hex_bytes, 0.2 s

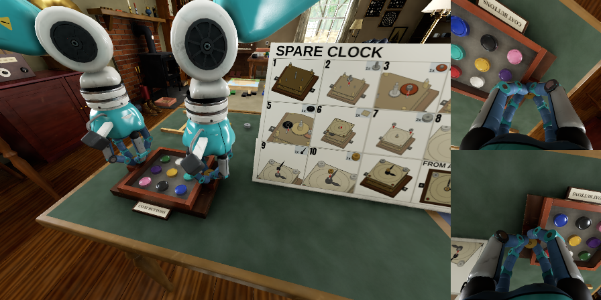R -27 221 210, 0 100 0, -62 0 78, 14, tips 0 -3 116, 12 0 122, 0 25 125, -12 0 122. L -199 219 255, -1 100 0, -51 0 -86, 8, tips 0 8 119, 3 0 117, 0 -13 121, -27 0 124. Base. Head -10 37. Camera 271, 0 60 80, 100 0 0

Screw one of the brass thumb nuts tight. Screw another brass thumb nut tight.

80F8087DC800800800DB28007DB80A84C80081C80086881C7AF80081E7F97FF7D2800800800E8C80083A80F8388008128007B68187A1800818800800800800800
